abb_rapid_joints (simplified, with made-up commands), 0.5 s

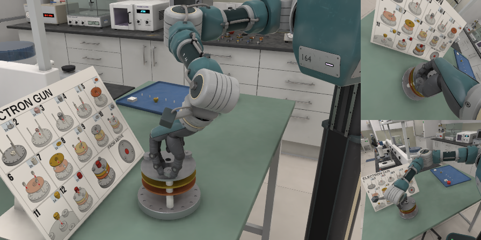R joints 88 3 -101 80 68 -108 144, 553 54 121, 2 3 -100, 38 -93 -2, 15, tips 14 29 124, 24 57 125, 6 62 125, -11 43 56, -22 41 51. Torso joints 755. Base. Camera 805 635 523, -40 -82 -41, -90 44 -1
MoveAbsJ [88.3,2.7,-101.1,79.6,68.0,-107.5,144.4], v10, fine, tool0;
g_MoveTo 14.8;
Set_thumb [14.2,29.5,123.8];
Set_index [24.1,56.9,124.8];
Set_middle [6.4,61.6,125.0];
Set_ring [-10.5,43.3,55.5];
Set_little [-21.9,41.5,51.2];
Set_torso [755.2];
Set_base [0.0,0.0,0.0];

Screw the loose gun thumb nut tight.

MoveAbsJ [88.2,2.6,-101.1,79.3,67.9,-107.4,144.2], v10, fine, tool0;
g_MoveTo 0.5;
Set_thumb [12.2,44.5,119.8];
Set_index [22.1,50.9,122.8];
Set_middle [5.3,51.7,120.4];
Set_ring [-10.8,43.7,55.2];
Set_little [-21.3,41.2,51.7];
Set_base [0.1,0.0,0.0];
